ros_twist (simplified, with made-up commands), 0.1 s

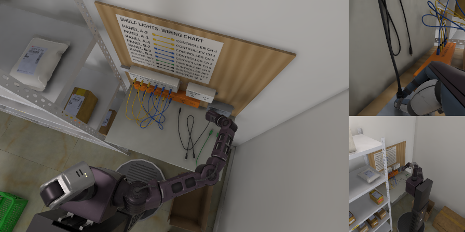R 598 -378 951, 71 -5 -70, -13 97 -20, 0, tips 16 30 105, 13 48 106, 5 38 53, -8 36 47, -19 35 43. Base. Camera 170 -274 1977, 31 10 -94, 32 -95 1

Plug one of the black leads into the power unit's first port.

twist: {linear: {x: -0.031, y: -0.003, z: -0.002}, angular: {x: 0.01, y: -0.12, z: -0.56}}
gripper: {position: 0.000}
thumb: {thumb_x: 0.000, thumb_y: 0.000, thumb_z: 0.000}
index: {index_x: 0.000, index_y: 0.000, index_z: 0.000}
middle: {middle_x: 0.000, middle_y: 0.000, middle_z: 0.000}
ring: {ring_x: 0.000, ring_y: 0.000, ring_z: 0.000}
little: {little_x: 0.000, little_y: 0.000, little_z: 0.000}
cmd_vel: {linear: {x: 0.000, y: 0.000}, angular: {z: 0.00}}
